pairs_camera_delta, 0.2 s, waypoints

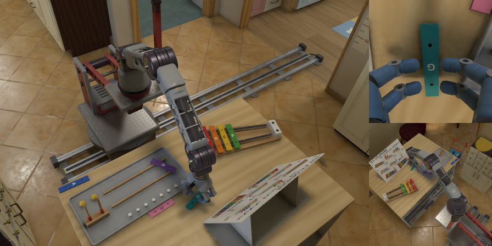R 56 286 1327, -2 66 75, -77 -49 41, 26, tips 18 -21 131, 18 21 131, -18 21 131, -18 -21 131. Base. Camera 1204, 2 -66 -75

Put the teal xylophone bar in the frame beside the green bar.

position x=-1 y=+8 z=+11 rotation rx=-0.4 ry=-0.4 rz=-0.5 grip=+1 thumb thumb_x=+0 thumb_y=+1 thumb_z=-1 index index_x=+0 index_y=+0 index_z=+0 middle middle_x=+0 middle_y=+0 middle_z=+0 ring ring_x=+0 ring_y=+0 ring_z=+0
